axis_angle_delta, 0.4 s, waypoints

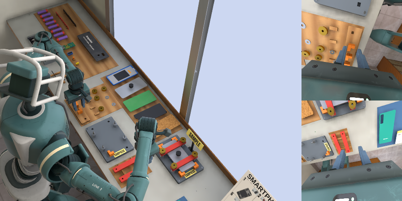R 353 -311 181, 1 -1 -100, -2 -100 1, 40. L 278 158 53, 1 0 -100, -100 1 -1, 31. Base. Camera -154 -991 1545, 39 51 -77, 84 -55 5

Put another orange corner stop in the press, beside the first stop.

right position: 0.0 0.0 0.0
left position: 0.1 0.1 -3.5; rotation: 0.50 0.05 0.86 0.6
